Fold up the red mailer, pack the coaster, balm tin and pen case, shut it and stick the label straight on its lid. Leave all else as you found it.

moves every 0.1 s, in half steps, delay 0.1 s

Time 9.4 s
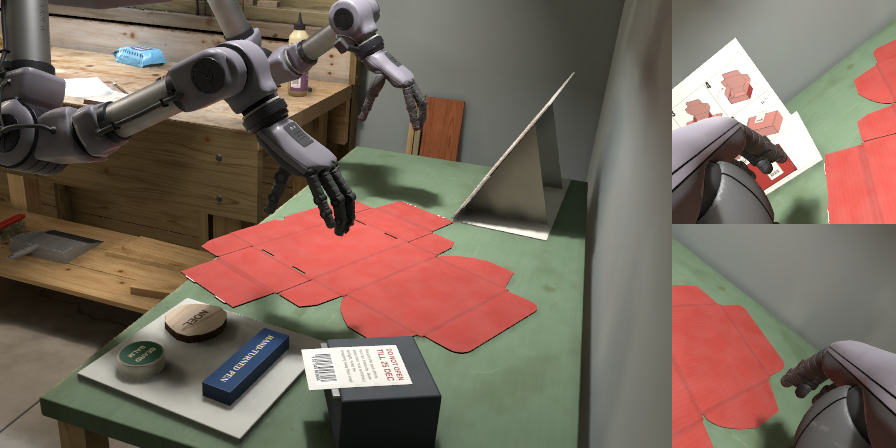C523 R494591474500600500594500465096t515488623i526605624m505606625r484606622l460602603e395571483 L532583590500600500406500535096t515512623i526395624m505394625r484394622l460398603e457573647

hold
Lm500502500
Lm500519499r501511501l500502501
Lm500544485r504542494l505524507
Lm500554462r505562467l511553495
Li500501500m500539457r503549448l512559467
Lm500516470r501520459l507536454
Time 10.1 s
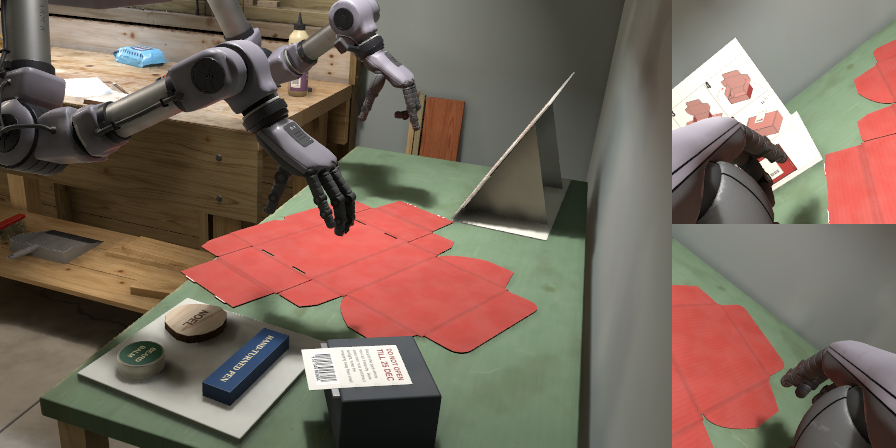C523 R494591474500600500594500465096t515488623i526605624m505606625r484606622l460602603e395571483 L532583590500600500406500535076t515512623i526395624m505448598r489451601l469441605e457573647

Lm500504488r500504481l501509467
Li500499500m500501494r500501493l499498486
Lm500500496r500500494l500499494
Rm500498500 Lm500500497r500499496
Rm500481499r501490501l500498501
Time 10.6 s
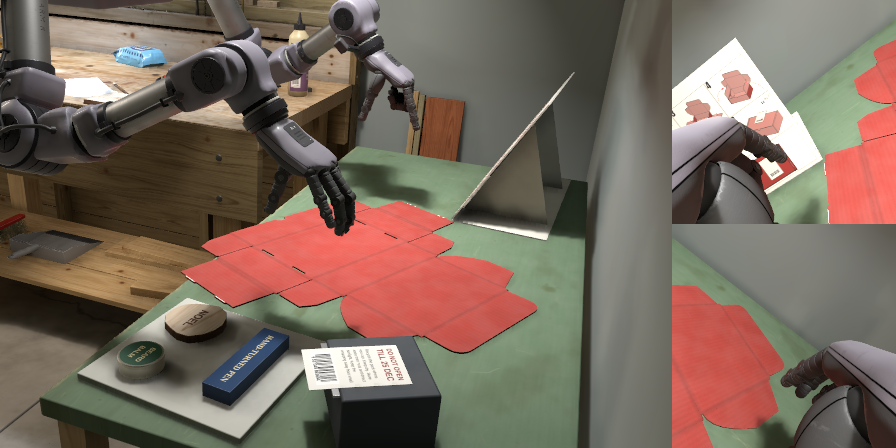C523 R494591474500600500594500465096t515488623i526605624m505606625r484606622l460602603e395571483 L532583590500600500406500535072t515512623i526395624m505456575r489460566l473462560e457573647

Rm500456485r504458494l505476507
Rm500446462r505437467l511447495
Ri500499500m500460457r503451447l512441467
Rm500484470r501479455l507464454
Rm500496488l501491467
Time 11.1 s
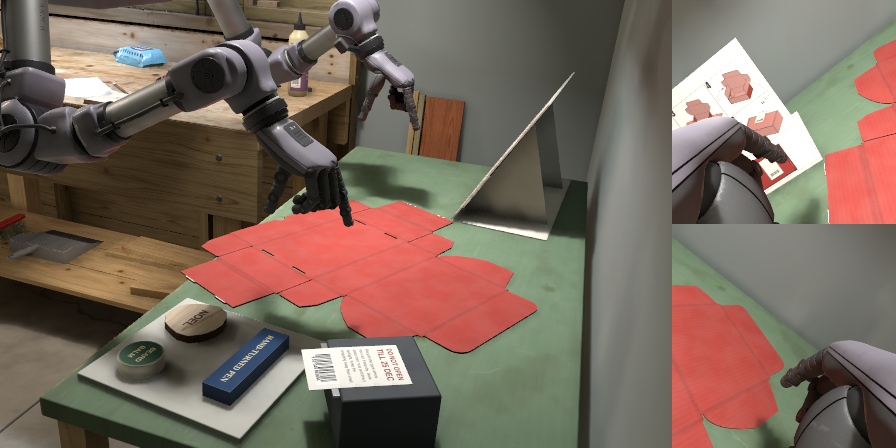C523 R494591474500600500594500465071t515488623i526604625m505544581r489540573l473537576e395571483 L532583590500600500406500535072t515512623i526395625m505456575r489460566l473462560e457573647

Ri500501500m500499494r500500493l499502486
Ri500499501m500500496l500501494 Li500501500
R503500505512502495500t500503501i499492501m500500497 L500502492487502503500t500497501i500504501
R505500512528506487500t500507501i499488501 L501504482467502506500t500493501i499507501
R506498518542512482500t500510501i499488500 L500504477454500508500t500490501i499509501
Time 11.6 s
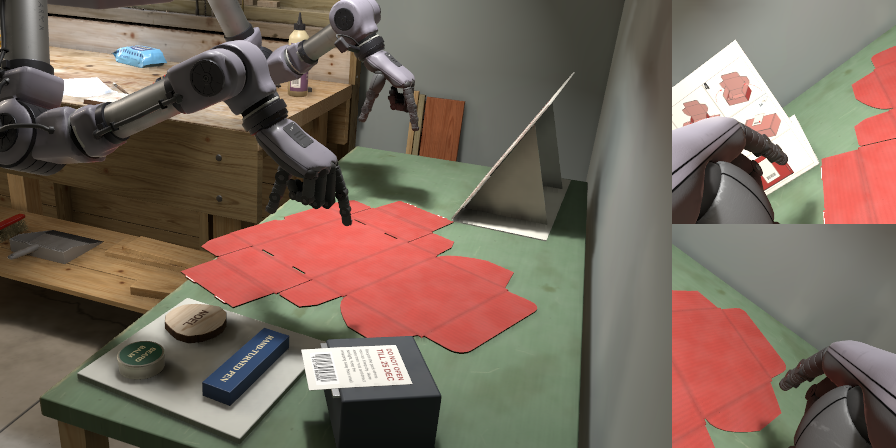C523 R495590475505599510593499463064t515491624i525596626m505543575r489540566l473538560e393570481 L532584587498599489407502536066t515509624i525399626m505456575r489460566l473462560e457573651

R506494518546514481500t500511500i499490495 L498500477449498511500t500489500i499510500
R506492516550518482500t500510498i499490491 L499494479446494517500t500490498i499509497
R507490514554520483500t500510493i499491487 L499492481443488520500t500490493i499509493
R505490512556522486500t500510489i499491489 L500490485440484523500t500490489i499509489
R503490511557524486500t500510486i500496493 L501490488439480525500t500490486i499509487
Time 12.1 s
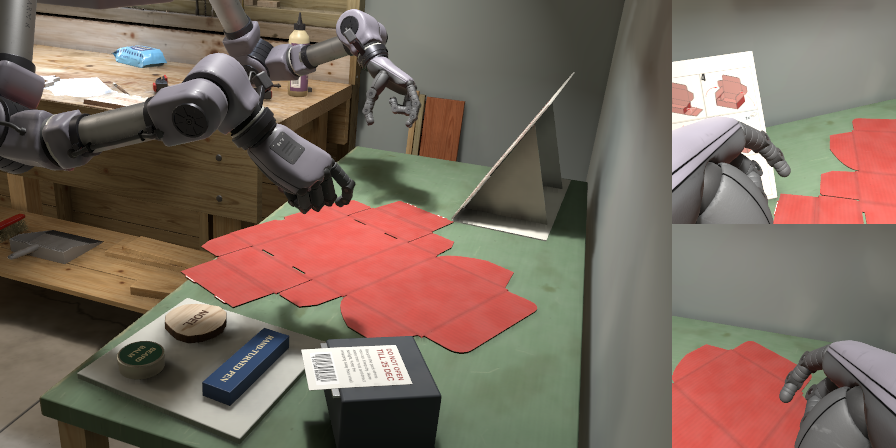C523 R497588481522585547587505450039t515508620i524580614m505543575r489540566l473538560e388568477 L531582581487584447404503528042t515492620i524415621m505456574r489460566l473462560e455570659

R506488510557524486500t500507494i500500499 L505488491441476528500t500493495i500502499
R504488507561526487500t500507500i499492497m500500498r500501499l500500499 L504488493440474530500t500492499i499508498m500500498r500500499l500500498
R505488505563530490500t500500498i500498500m500500499r500501500l500500499 L507488496440472532500t500500498i500501497m500500499r500500501l500500499
R503490503565530490500t500501497i500499499 L508490500439470533500t500499497i500502495m500500501r500500501l500500501
R504490501567532491500t501508495i500495498m500500499r500500498l500500499 L511490505437468533500t500501500i500499500m500500501r500500501l500500501
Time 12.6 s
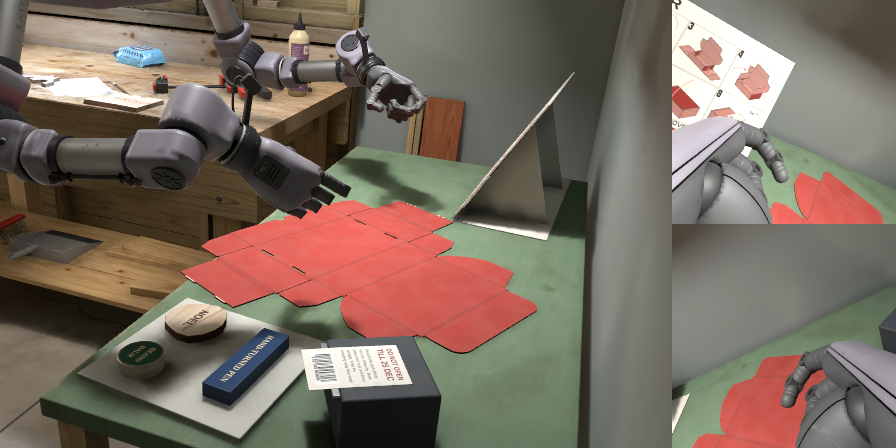C523 R499583484546546576574527439026t515517610i523573609m505543573r489540566l473538559e381568478 L533577577487540409401486508027t515483610i523424611m505456573r489460566l473462559e448572663

R504490499569532489500t500500499i500502500m500500501r500499500l500500501 L514492508437466535500t501489497i499511496m500500498r500500497l500500499
R503490497571534490500t500498500l500500501 L517494513437464535500t500501499i500500499m500501500r500500499l500501500
R502492494571534490500r500500501 L520496520437462535500t500497498i500503498m500501500l500500499
R501494490573534490500 L520500524436462537500t500505500i501495501m500500501l500500501
R500496485573534490500 L522504527441464536500t500503500r500500501
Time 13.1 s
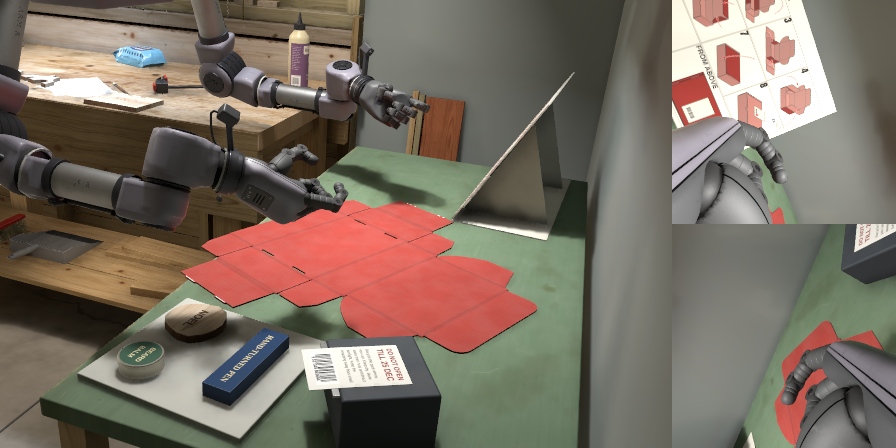C523 R501578482573486567559563449027t516517608i524576609m505543574r489540566l473538560e375574489 L539572582519478404413451494022t516479608i523428609m505457574r489460566l473463559e434578654

R498496483573534490500 L521508528446464533500
R497500481573534490500 L518512527453464529500
R496502476573532490500 L514518524460464525500
R496504476571532490500 L515522521470464519500
R494510476567532489500 L516520519479464515500
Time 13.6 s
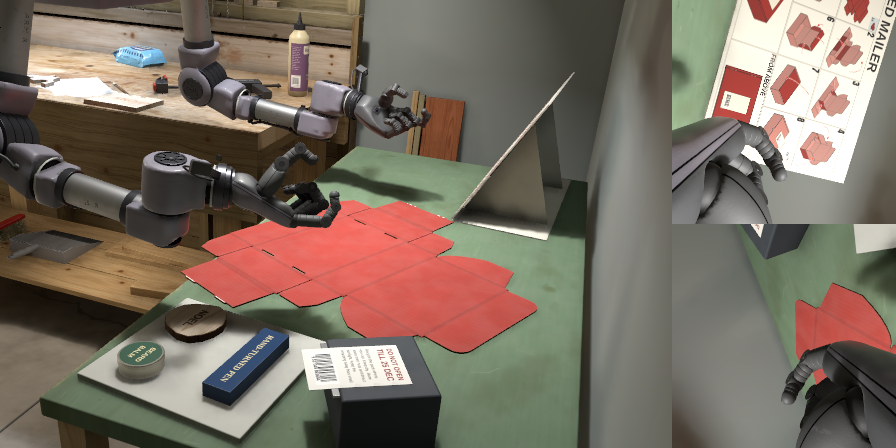C523 R500576475583450524555581480027t516517608i524576609m505543574r489540566l473538560e374578501 L545575590553454429429429494027t516483608i523425609m505457574r489460566l473463560e426581645

R496514478560530491500 L517516521486462513500
R496516482550526493500 L518506526491462510500e484504429
R496514484536524495500 L514500518495474509500e489504441
R497514489530522498500 L508500508498488506500e496500468
R499510496521514499500 Le500500485
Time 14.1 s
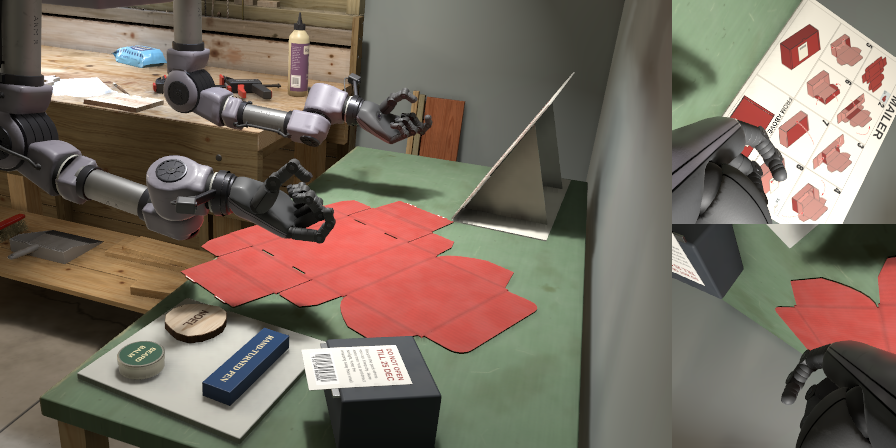C523 R499580468579444475559581505027t516517608i524576609m505543574r489540566l473538560e376581517 L550578597575454452441421483027t516483608i523425609m505457574r489460566l473463560e421582629

L501496498500498500500
hold
hold
R501506496506510502500 L505502512493496504500
R500512492514520504500 L513504520485490510500
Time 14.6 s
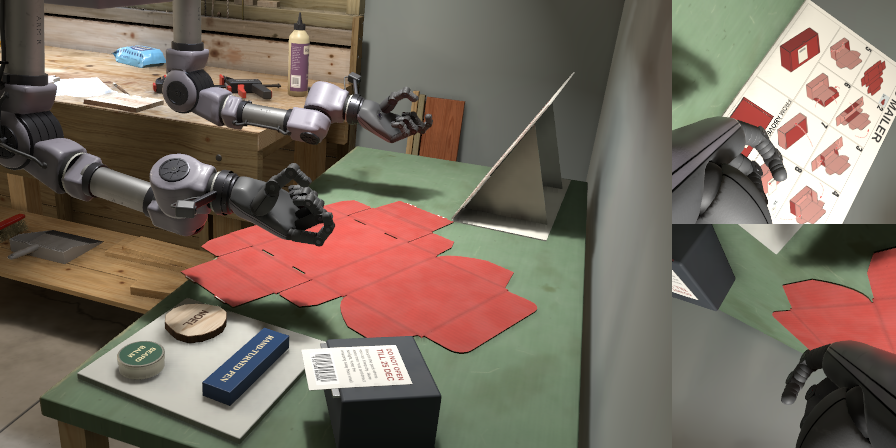C523 R499581467578445470559581507027t516517608i524576609m505543574r489540566l473538560e376581518 L550578597575454453441421482027t516483608i523425609m505457574r489460566l473463560e421582628

R499516489515524506500 L518504527478488513500
R498516485512526507500 L518506527476486514500
R494514476510528509500 L517510529471484517500
R492510469510528509500 L520510532465482522500
R488506460515528506500 L522516533455480527500
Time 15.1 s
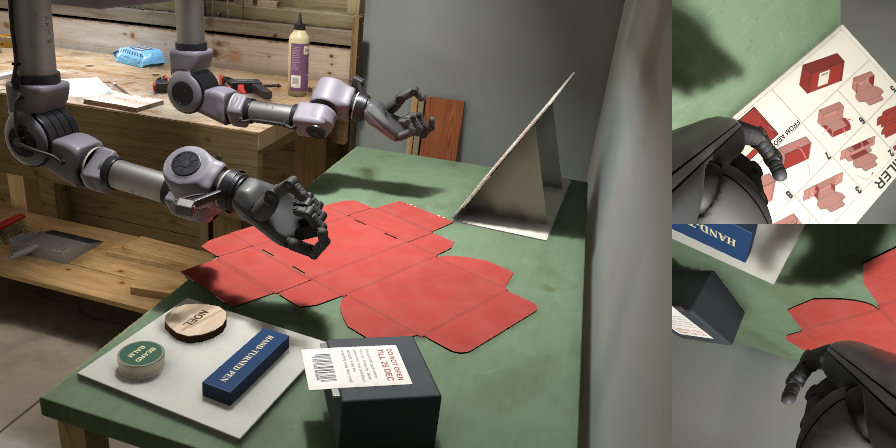C523 R497585460571456444554584502027t516517608i524576609m505543574r489540566l473538560e381582526 L556580606588458476456410498027t516483608i523425609m505457574r489460566l473463560e424582628

R487502457523528500500 L523522529448478532500
R488502460534526490500 L520528520442476538500
R489504462546526483500 L516536509439476544500
R493510465558526478500 L509542490440480546500
R498514475569526473500 L502548478441482549500
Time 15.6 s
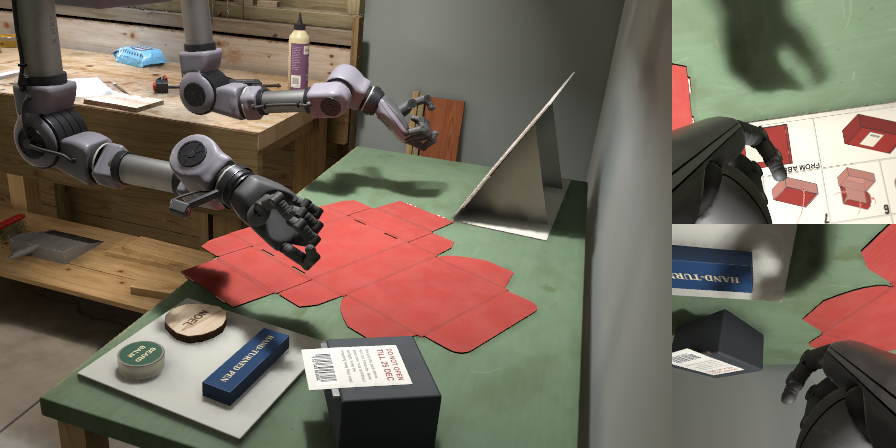C523 R493587450553472420562577514027t516517608i524576609m505543574r489540566l473538560e385582524 L561589612598485508483408536027t516483608i523425609m505457574r489460566l473463560e430582626

R504520486576526473500 L493552463442484553500
R506526500577522475500 L490552454448488554500
R510532515578520477500 L483548446452490556500
R516534527575516483500 L478546442458494555500
R519536538572512486500 L473542439464496557500
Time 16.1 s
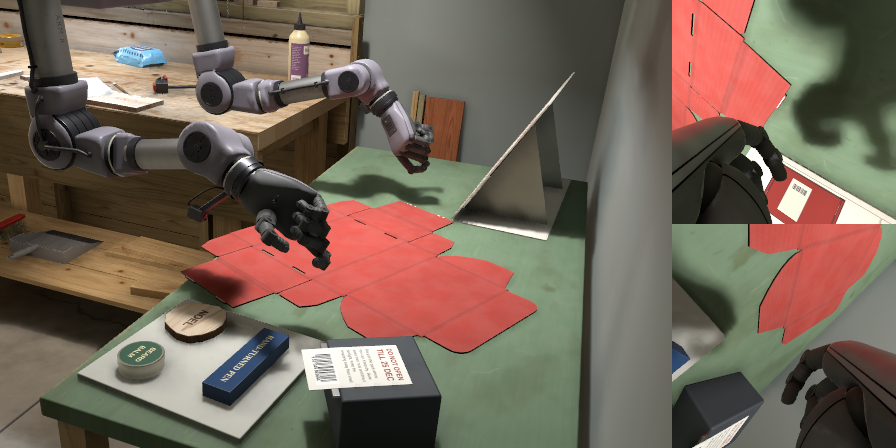C523 R494596449533525409582539541027t516517608i524576609m505543574r489540566l473538560e391582523 L557604600591539516515436576027t516483608i523425609m505457574r489460566l473463560e440580622

R519536544569510489500 L469536438468498558500
R519534553566508493500 L466528441471500561500
R520530557563506496500 L463524451475500564500
R521526561562502500500 L462516465481500565500
R519522559557500503500 L460510479487502565500
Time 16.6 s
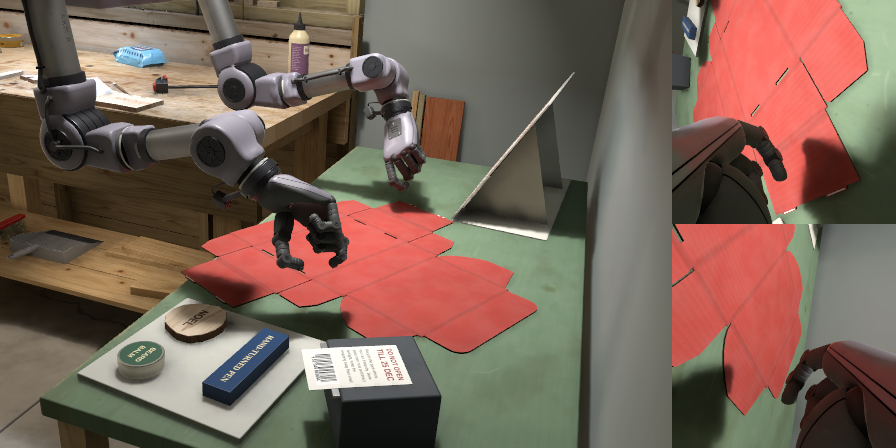C523 R500608466530575441588502547027t516517608i524576609m505543574r489540566l473538560e397581521 L545615584550586500540477589027t516483608i523425609m505457574r489460566l473463560e456575619

R515518554555500504500 L458502493492504562500
R509514550552500506500 L458494501494504561500
R505510545549498509500 L460488504496504555500
R501506535544498512500 L465486507498504547500
R499502518528498510500 L480492507499502529500
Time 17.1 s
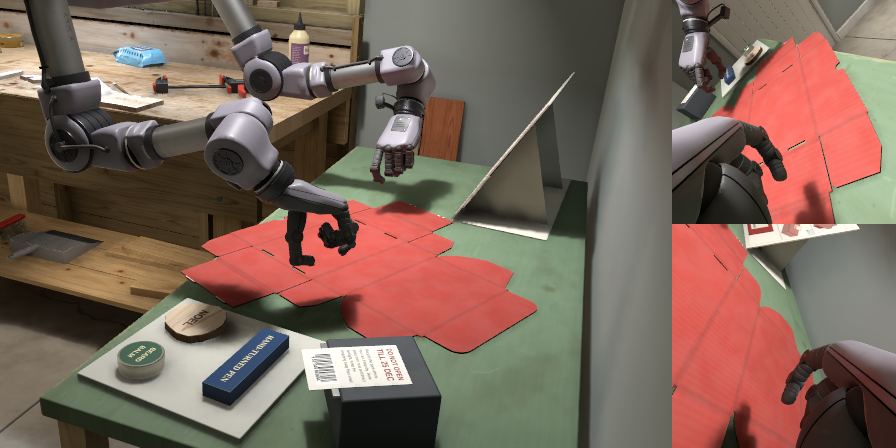C523 R502612480524595481589486544027t516517608i524576609m505543574r489540566l473538560e401580515 L532613583501600494548504588027t516483608i523425609m505457574r489460566l473463560e469569621

L493498504
hold
hold
hold
hold
B496498500
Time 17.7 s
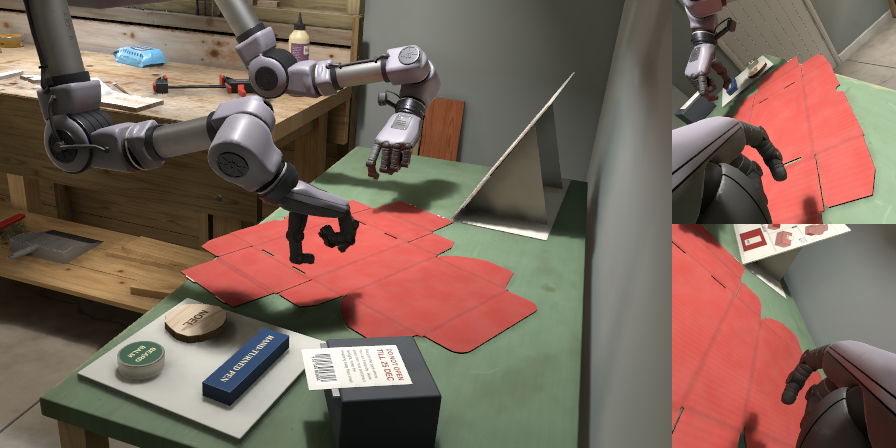C523 R502612481523596485588486544027t516517608i524576609m505543574r489540566l473538560e402580513 L531613583497600494547507588027t516483608i523425609m505457574r489460566l473463560e469569622

B486493501
B474487502
L494504498 B471485502
R496502501 B478489501
hold
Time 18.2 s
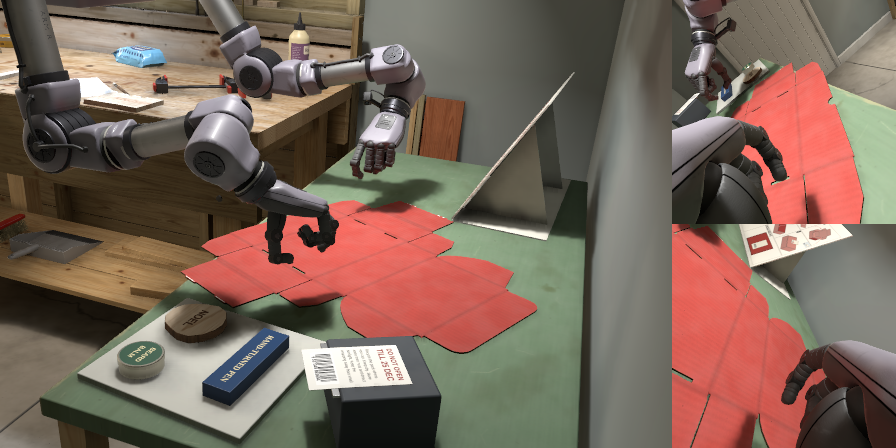C523 R492612480522596485588486545027t516517608i524576609m505543574r489540566l473538560e392580512 L521613583497600494547507588027t516483608i523425609m505457574r489460566l473463560e459569621

hold
hold
hold
hold
hold
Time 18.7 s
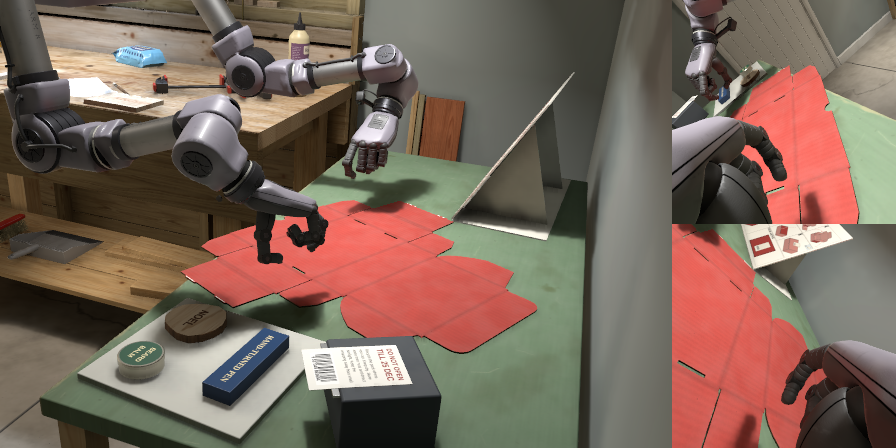C523 R490612480523596485588486545027t516517608i524576609m505543574r489540566l473538560e389580512 L519613582497600494547507588027t516483608i523425609m505457574r489460566l473463560e457569621

R502532501 L502532499
R503564503 L503564497500502500500
R501574504 L501570496
R501558502 L502556499
R500544500500502500500 L502544501
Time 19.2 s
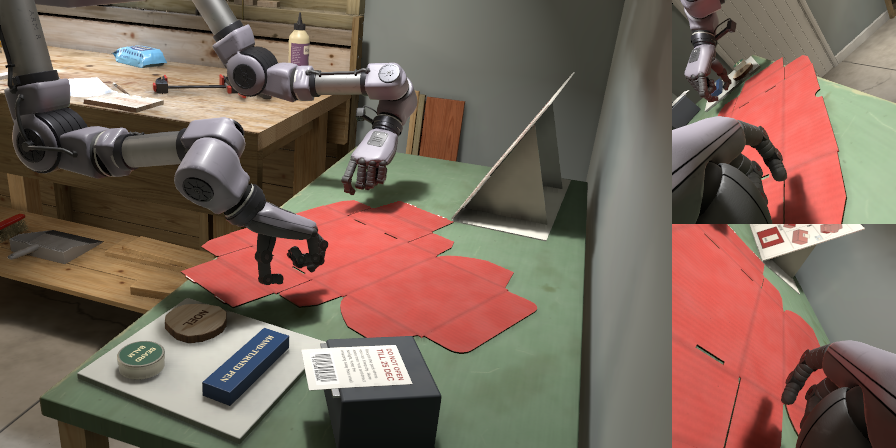C523 R491623481523596486588486545027t516517608i524576609m505543574r489540566l473538560e389580513 L519623582497600494548507588027t516483608i523425609m505457574r489460566l473463560e458568619

R500532500 L500532500
R500522500 L500520500
R500516500 L500516500
L498516499
L496516501
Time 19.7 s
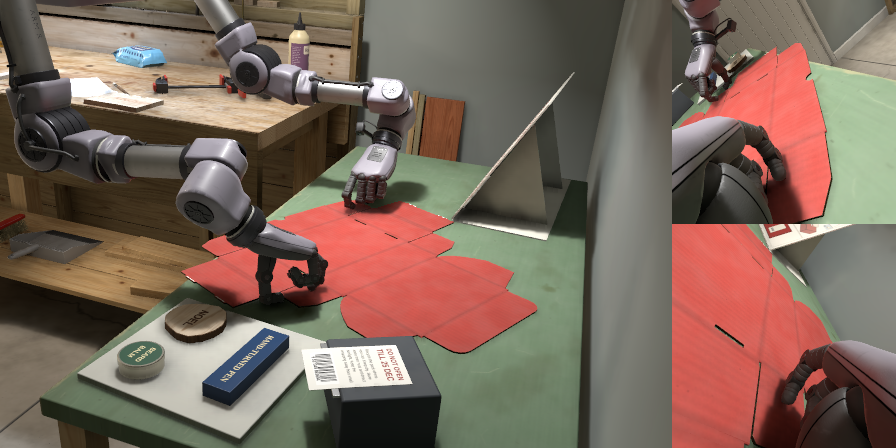C523 R491629480522596485589487544027t516518607i524576609m505543574r489540566l473538560e390580514 L520630582497600494548507588026t517482607i524425608m505457574r489460566l473463560e460566617

Rt500499502 Lt497501502i500499502
hold
hold
R499510502 L494510498t496501502i500499503
R499504504 L492504498
R502502507t500499502 L489502495499502502500t496501502i500498503
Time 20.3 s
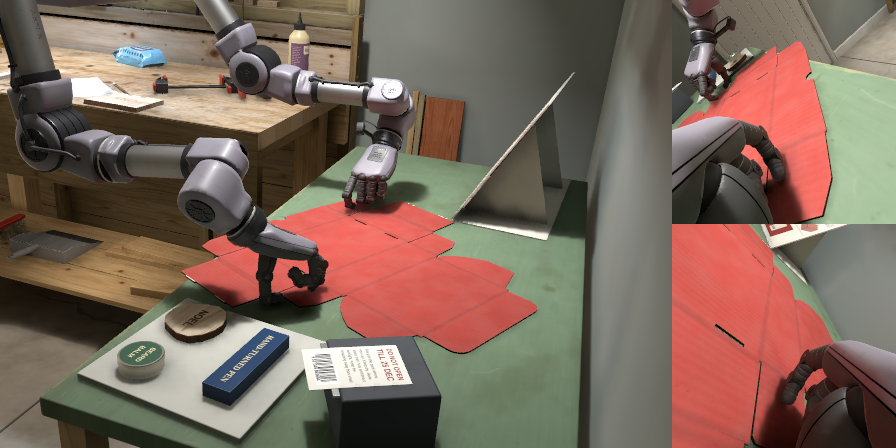C523 R491629481521596485589487544027t516517607i524576609m505543574r489540566l473538560e390580514 L520630582497600494548506588026t517482608i523426609m505457574r489460566l473463560e459567617

R504502507t500500502 L488502493
R509502506503498497500 L485502494498498501500i500497502
R512502507503496495500 L483504495497496503500t500500501i500497501
R517502505506492493500 L481502501495492505500t501500500
R523500500508488492500t501502501 L478502506492490508500t502500500i500498500
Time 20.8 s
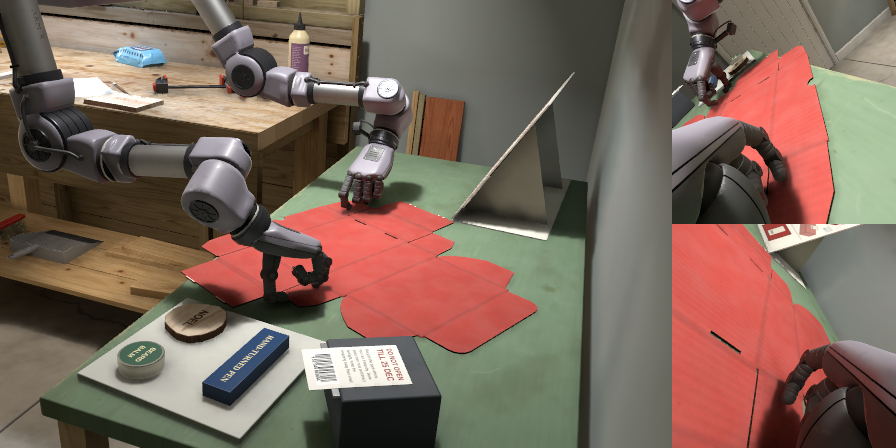C523 R493629482524596487588484546029t514516609i524576609m505543574r489540566l473538560e392579513 L517629580496600493546508588028t512484609i524424611m505457574r489460566l473463560e456569618

R525500498508486492500 L473500509492486508500t503499500i500501499
R530500498508484494500 L470500511494482507500
R533502501505482497500t501502500 L469500508495482505500t503499500i500501499
R535502501502480499500 L471502507498482501500t502499500i500501499
R534502503501482498500t501502500 L469502506499482502500
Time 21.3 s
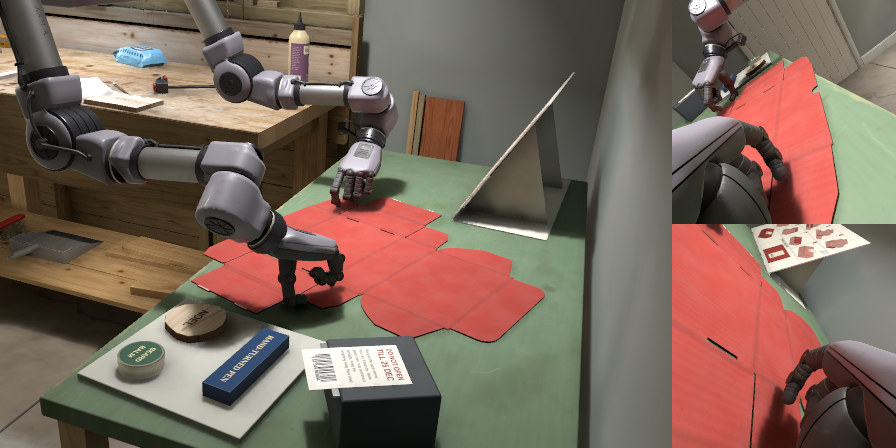C523 R501628482529596496579478557028t515517609i524576609m505543574r489540566l473538560e401575506 L510629582493599487533515593028t516484609i524424610m505457574r489460566l473463560e446575626

R532502502501482498500t501502500 L468502504499482502500t501499500
R534502505501482498500 L468502504498482499500
R534502505500482500500 L468502502498482499500t500499500
R531502506502482501500 L468502502499482502500
R533502507502482501500 L469502500499482502500t500499500
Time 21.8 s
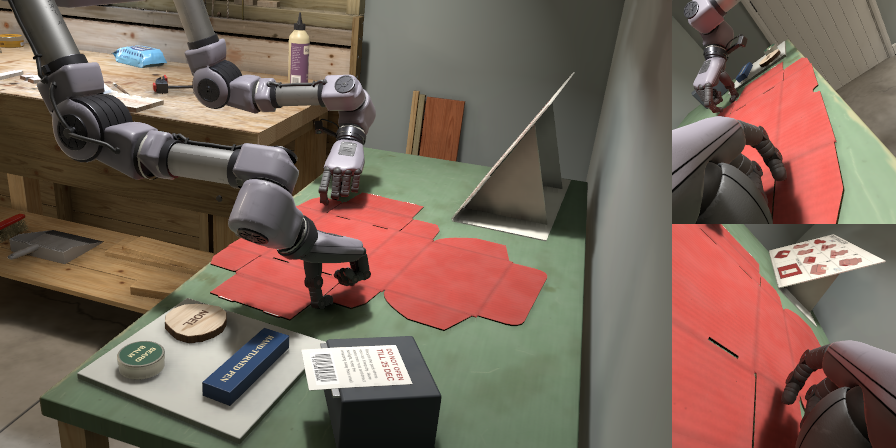C523 R510628483530595500570478568026t516518609i524576609m505543574r489540566l473538560e412570502 L503629583495599486518515597027t516483609i524425609m505457574r489460566l473463560e436578630

R533502507500482500500t501500500 L469502500500482500500
R531502508501484498500 L471502501500484500500t500498499
R517502505501490498500 L482500499498490499500
hold
Rt499500500
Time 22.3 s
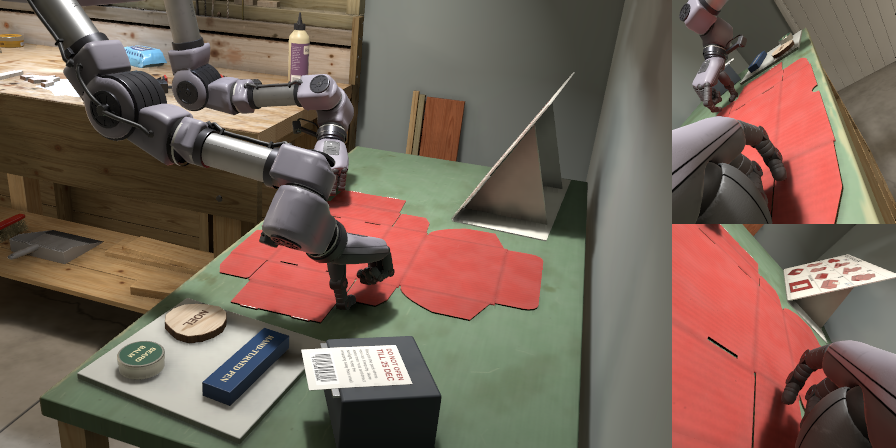C523 R517628484530595505559478578027t517518608i524576609m505543574r489540566l473538560e425560498 L496629583497599485504515599026t516482608i524425609m505457574r489460566l473463560e424581633

R499502502 Lt501498500
R500502500499500502500t499501500 L499500502502500501500
R500498494493498504500 L497502510509496498500
R497494489486496505500t500501500 L496502515514494495500t500501500
R487482494490496506500t500499500 L494500513511496497500
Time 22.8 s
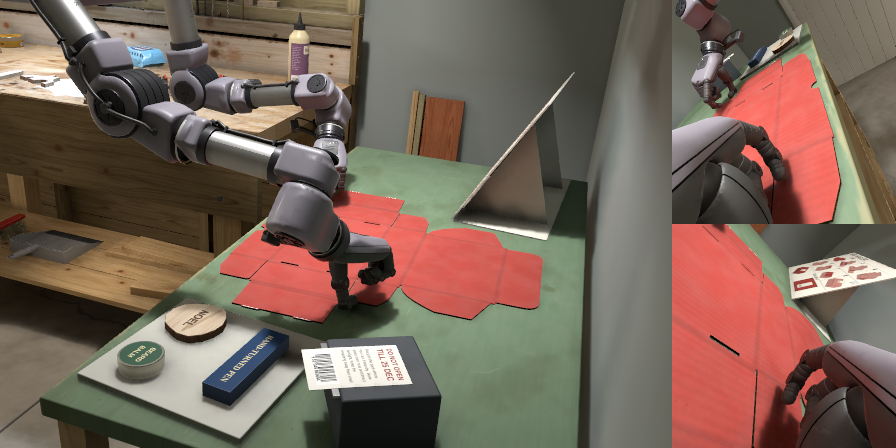C523 R517628483527596500558483580026t516519608i524576609m505543574r489540566l473538560e426560499 L496629585499599490502510599024t516480608i524425609m505457574r489460566l473463560e422581632

R472470503495498509500 L498498508507498498500t499502501
R446472515499498510500
R423484525503500511500
R407494531505500512500 Lt500501500
R400496533505500514500
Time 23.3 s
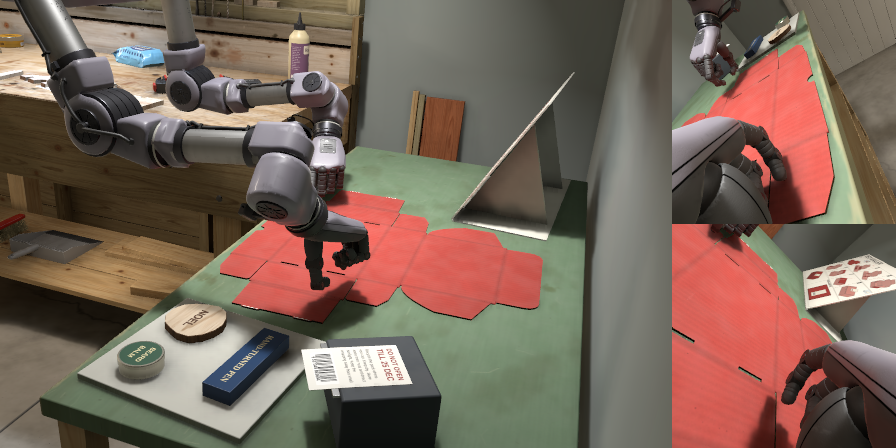C523 R504622487520598500559488580027t516518608i524576609m505543574r489540566l473538560e415569503 L496629586500600493501507600026t516482609i524425609m505457574r489460566l473463560e421581632

R398498535505500514500
R399500535505500512500
R404506532505498512500
R411512532505498512500
R424524527505500512500
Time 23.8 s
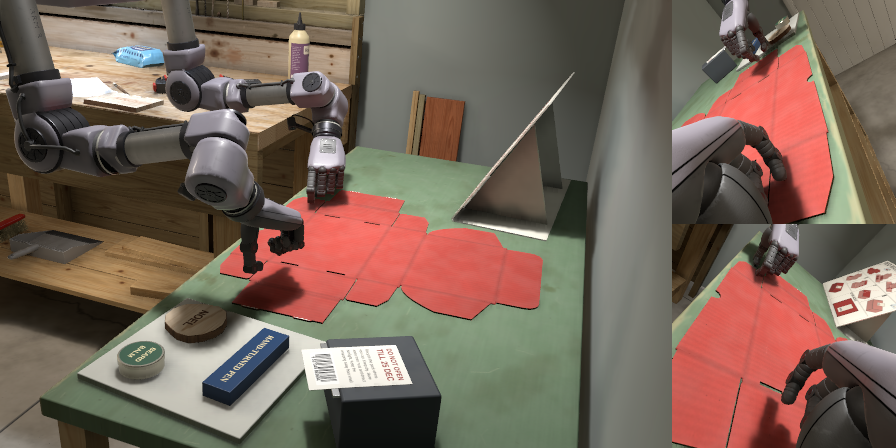C523 R475623497509600504559492580027t516518608i524576609m505543574r489540566l473538560e388580510 L496629586500600493501507600027t516483608i524425609m505457574r489460566l473463560e421581632

R440532521504500509500
R468522512503500505500
R488508505 L500500500
R500500500
hold
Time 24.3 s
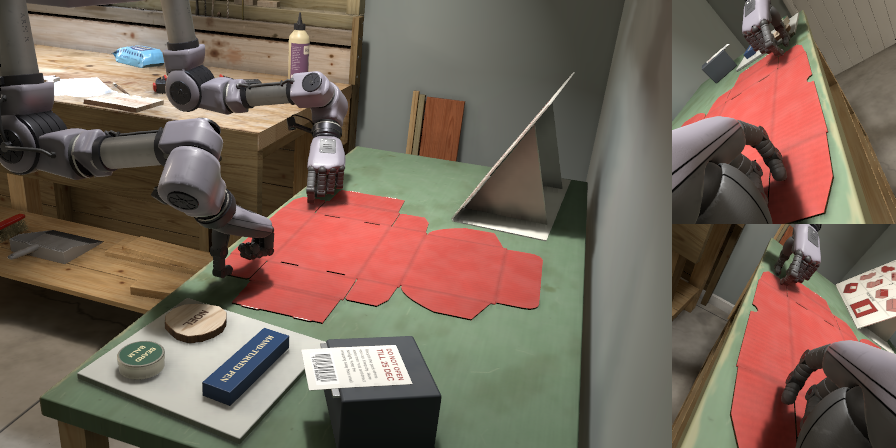C523 R467627500505600506560493580027t516518608i524576609m505543574r489540566l473538560e381581512 L496629586500600493501507600027t516483608i524425609m505457574r489460566l473463560e421581632

R500502500
R500508500 L499500498
R498514499 L495502495
R498514501 L495504495
R499512504 L497506495
R504506509 L498504491
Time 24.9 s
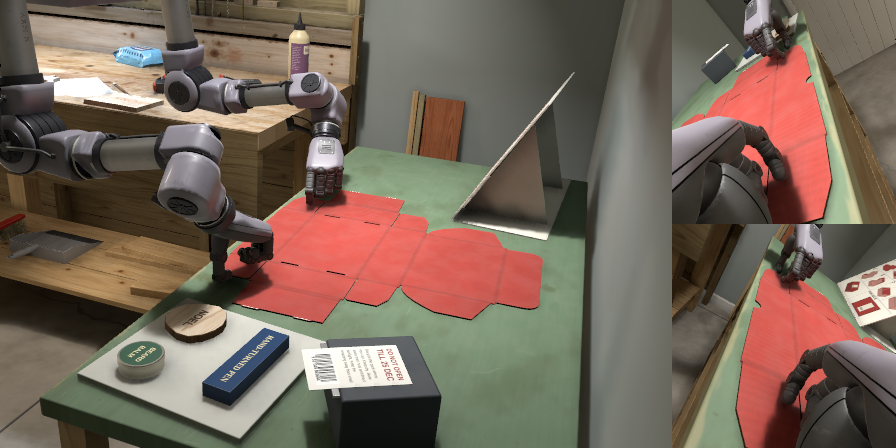C523 R466630500504600506560493580027t516518608i524576609m505543574r489540566l473538560e381581513 L495630585500600493501507600027t516483608i524425609m505457574r489460566l473463560e421581631

R505502512t500500501 L495502486
R505502514498500501500i500500501 L493502486502500501500
R504500516 L495500486504500499500
R504494516493498502500 L495494488509500496500
R504486516488500505500t501501500i500499500 L495486486512500495500t500498500
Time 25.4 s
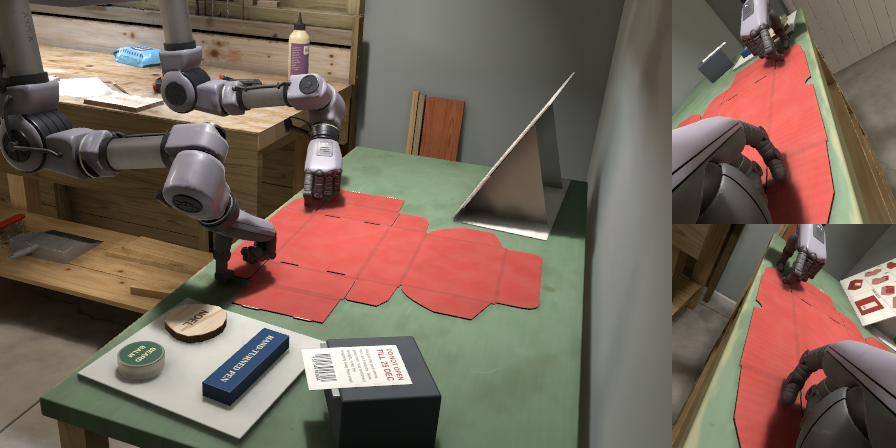C523 R467630502503600503560495580030t514515609i523575610m505543574r489540566l473538560e383581517 L494630583501600496501504600029t515485609i523425609m505457574r489460566l473463560e419582625

R506476516t502505499i500496499m500500499r500500499l500500499 L495474486i500502499r500500499l500500499
R506466516500500500500t502509498i500493498m500500497r500500497l500500497 L496466484500500500500t502492498i500506498m500500497r500500497l500500498
R507462519507500496500t502513496i499492497 L493464480493500504500t502487497i499510497l500500497
R508460525514500495500t502506498i500504501m500500501r500500502l500500501 L492462475486500505500t503485496m500500497r500500497
R510464532520500493500t503507497r500500503 L490462468480500507500t503494497i500494502m500500503r500500502l500500502
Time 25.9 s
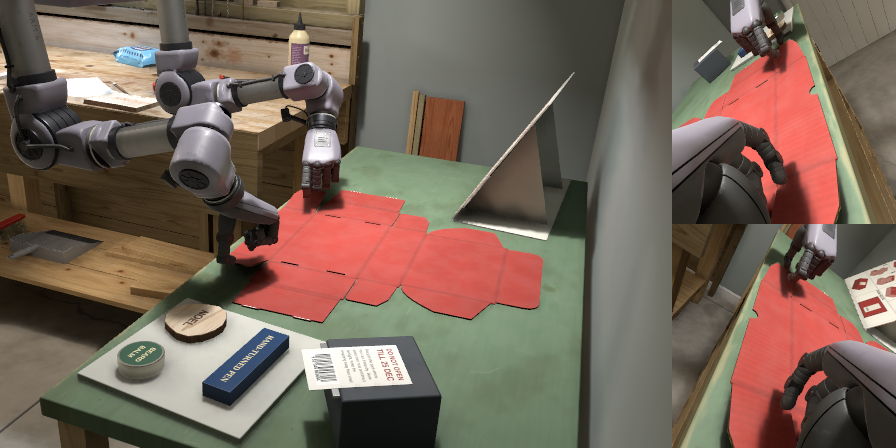C523 R468622505503600501559498580028t513512610i523568607m505543572r489540563l473538557e385581520 L493622580502600498502502600028t513488610i523433607m505457571r489460563l473462557e419581622

R512466539527502493500 L488466461473498509500t504493497r500500503
R515474545531502492500t504509496 L485474455468498510500t504493497
R515484552534500490500t504509497 L482486452468500512500t503492498i500497501
R513496553536500489500t502507498 L478498451465500514500t501494499
R511504551534502488500 L479506455466500512500
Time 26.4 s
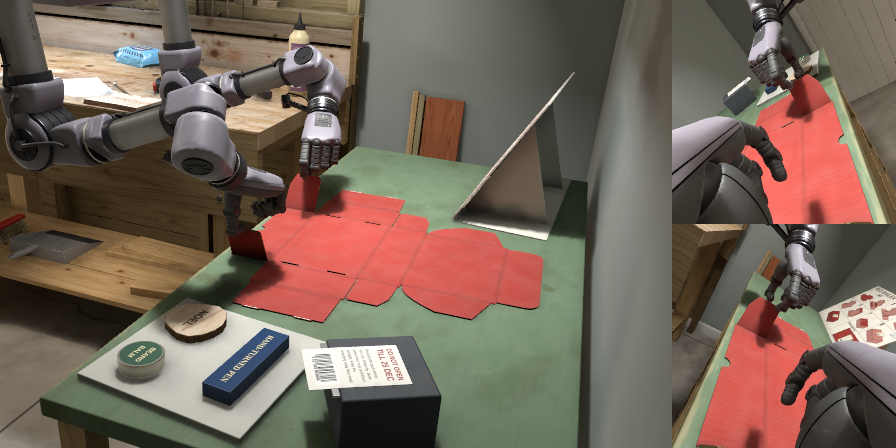C523 R472612514509597523558476578022t518522605i523575610m505543574r489540566l473538559e384581517 L491611570494597476501524597023t518479606i523425610m505457575r489460566l473462560e420581625

R510510546530502489500t498498502 L480512457471500509500t498502502
R509516544525500490500t497497503i500498500 L480516459475500508500t498504503i500502500
R509518536519500493500t498498502i500495500 L485518465480498505500t498502502i499505500
R505526528512500495500i500494500 L488526474487498503500i500507500
R502534523509500496500i499495500 L491534481491500502500
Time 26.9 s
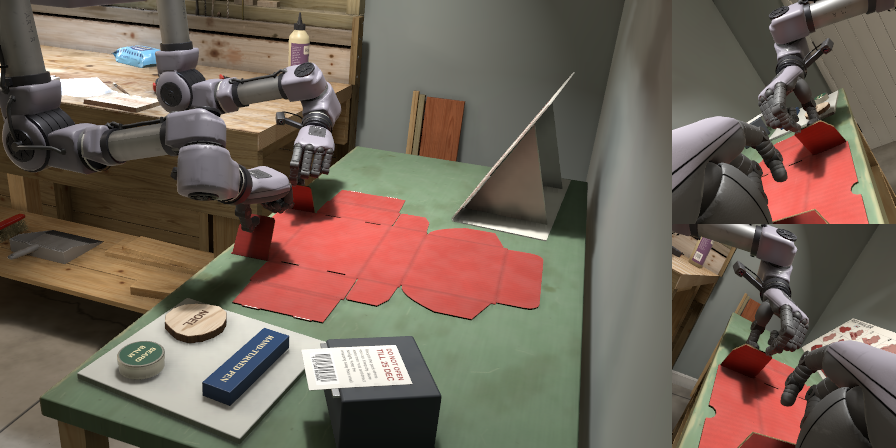C523 R475615526516589543556456570021t516521608i523572610m505543574r489540566l473538559e383582520 L486615559487589456498544590022t516479608i523428610m505457575r489460566l473462560e417582624

R502538517507500498500i500495500 L492538485493500502500i500505500
R503542511i500495500 L495542488i499505500
R502540507t500503500i500498499 L496540493t501494499i500505498m500500499r500500499l500500499
R501524504t500511498i499492496m500500498r500500498l500500498 L499524496t501485496i499512494m500500497r500500497l500500498
R500506500t501515496i499489494m500500497r500500497 L500504500t502482494i499514492l500500498
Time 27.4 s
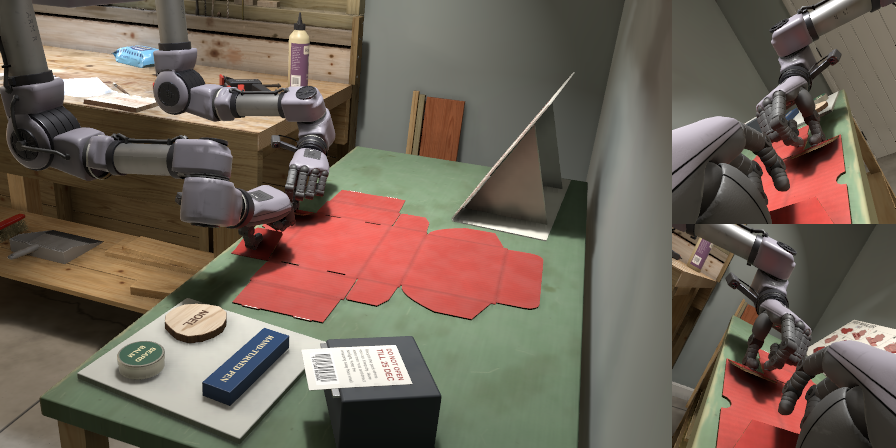C523 R475624530518587546556452568017t516522608i523565609m505543574r489540566l473538559e383581521 L484624556486587453497547588017t516478608i522436609m505457574r489460566l473462559e417582623

R499482498498500499500t500510498i499494497m500500498r500500498 L501482502502500499500t501489497i500507497r500500499
R498458491493500502500t500498501i501505502m500500501r500500501l500500501 L504458507507500498500t500504501i501493503m500500501r500500502l500500501
R496454478489500503500t499491503i501512505m500500503r500500502l500500502 L509454519509500496500t498512504i501485506m500500502r500500503l500500502
R491462464486500505500t499494503i500508504r500500502 L514462535514500495500t499507504i501491505m500500502
R488472453484500506500t500494502i501506502 L518472548518500494500t499506502i500494502
